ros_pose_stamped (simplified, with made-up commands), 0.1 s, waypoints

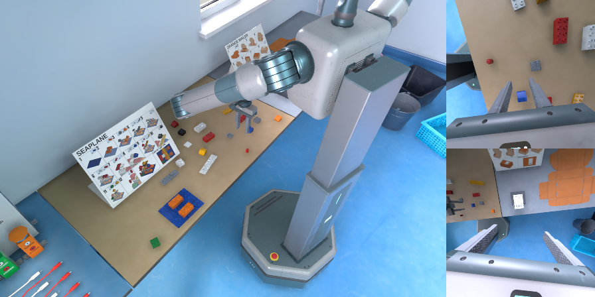R 414 -440 549, 0 0 -100, 0 -100 0, 128. L 395 81 62, -1 1 -100, 97 26 0, 47. Base. Camera -468 846 1168, 54 -40 -74, -59 -80 0
right_pose: {position: {x: 0.4143, y: -0.4396, z: 0.5494}, orientation: {x: -1.000, y: 0.001, z: 0.001, w: 0.001}}
right_gripper: {position: 0.1280}
left_pose: {position: {x: 0.3945, y: 0.0805, z: 0.0622}, orientation: {x: -0.610, y: -0.793, z: -0.002, w: 0.005}}
left_gripper: {position: 0.0474}
base: {forward: 0.0000, left: 0.0000, turn_left: 0.000}

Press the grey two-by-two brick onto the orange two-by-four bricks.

right_pose: {position: {x: 0.4141, y: -0.4390, z: 0.5496}, orientation: {x: -1.000, y: 0.001, z: 0.000, w: 0.001}}
left_pose: {position: {x: 0.4267, y: -0.0267, z: 0.0552}, orientation: {x: -0.614, y: -0.789, z: 0.001, w: 0.003}}
base: {forward: -0.0001, left: 0.0002, turn_left: 0.000}
